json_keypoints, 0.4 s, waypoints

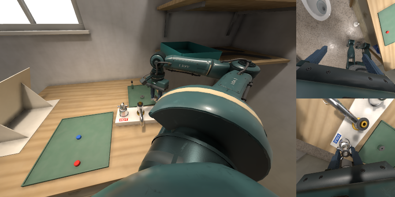R 250 -480 971, 0 0 -100, 99 -15 0, 33. L 307 281 1163, 0 0 -100, 0 -100 0, 110. Base. Head -61 38. Camera 71 -75 1310, 39 -69 -61, -87 -49 0
{"right": {"points": [249.8, -480.7, 1090.6, 223.3, -476.3, 970.6, 276.1, -484.5, 970.6]}, "left": {"points": [306.5, 280.9, 1282.9, 306.5, 215.8, 1162.9, 306.5, 345.8, 1162.8]}, "base": [0.0, 0.0, 0.000], "head": [-1.056, 0.661]}

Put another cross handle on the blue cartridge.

{"right": {"points": [242.2, -487.3, 1086.2, 216.9, -483.4, 966.3, 266.6, -491.2, 966.1]}, "left": {"points": [307.0, 281.0, 1282.6, 306.9, 216.0, 1162.6, 307.0, 346.0, 1162.5]}, "base": [0.3, 0.3, 0.000]}
